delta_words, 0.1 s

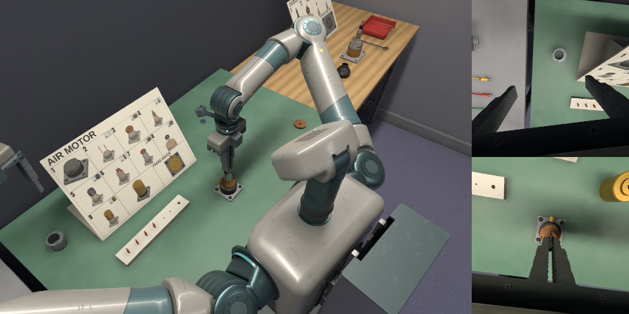R -21 818 696, -1 100 0, 59 0 81, 7. L -516 679 441, 0 100 0, 38 0 92, 128. Camera 1802, 1 74 67, 100 -1 0

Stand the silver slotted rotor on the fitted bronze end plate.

R down 1 close 7 L right 0
